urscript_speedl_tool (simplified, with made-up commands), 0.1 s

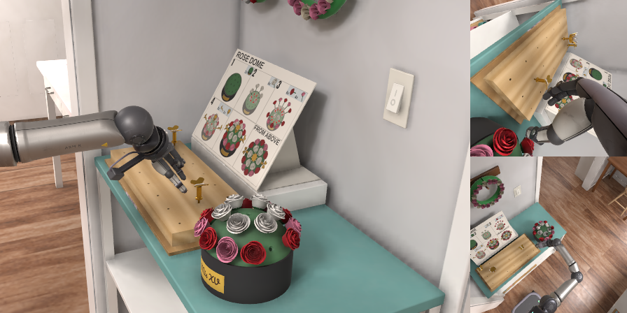R -98 488 1013, 58 82 5, -20 8 98, 47, tips 13 9 104, 20 69 105, 5 69 105, -8 34 55. Base. Camera 1503, 1 39 92, 100 -3 0

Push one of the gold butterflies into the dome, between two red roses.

speedl(in_tool([-0.040, 0.129, 0.002, -0.01, 0.47, 0.92]), a=5)
rq_move(105)
set_thumb([0.000, 0.000, 0.000])
set_index([0.000, 0.000, 0.000])
set_middle([0.000, 0.000, 0.000])
set_ring([0.000, 0.000, 0.000])
set_base([0.000, 0.000, 0.00])
